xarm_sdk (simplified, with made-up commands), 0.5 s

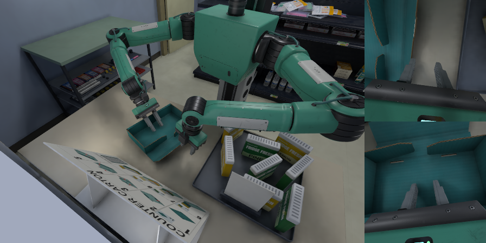R 547 -28 18, 1 66 -75, 100 0 1, 35. L 558 172 52, -1 -12 -99, 6 99 -12, 42. Base. Camera 875 440 617, -51 -48 -71, -68 73 -1
right.set_servo_cartesian([546.8, -28.4, 18.2, 179.5, -41.2, 90.1])
right.set_gripper_position(267)
left.set_servo_cartesian([557.6, 171.7, 51.8, -172.9, 0.0, 176.5])
left.set_gripper_position(326)
base.move(0.0, 0.0, 0.0)

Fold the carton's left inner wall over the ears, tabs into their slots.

right.set_servo_cartesian([547.5, -26.9, 10.4, 179.1, -41.1, 90.3])
right.set_gripper_position(265)
left.set_servo_cartesian([556.7, 157.1, 58.3, -172.0, -0.1, 176.3])
left.set_gripper_position(341)
base.move(-0.1, -0.1, 0.0)
